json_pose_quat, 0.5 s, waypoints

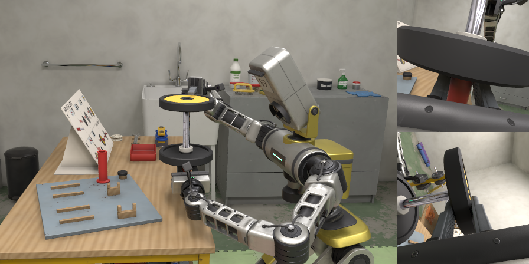R 395 -67 352, 36 93 0, 0 0 100, 26. L 423 0 153, -6 -96 26, -100 6 0, 33. Base. Camera 711 1317 618, -23 -94 -26, -97 23 2
{"right": {"position": [0.395, -0.067, 0.352], "rotation": [0.129, 0.129, 0.695, 0.696], "gripper": 0.026}, "left": {"position": [0.423, 0.000, 0.153], "rotation": [0.579, 0.418, -0.444, 0.542], "gripper": 0.033}, "base": [0.000, 0.000, 0.000]}

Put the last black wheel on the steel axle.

{"right": {"position": [0.396, -0.065, 0.337], "rotation": [0.124, 0.127, 0.693, 0.698], "gripper": 0.000}, "left": {"position": [0.423, 0.000, 0.154], "rotation": [0.579, 0.417, -0.443, 0.542], "gripper": 0.001}}
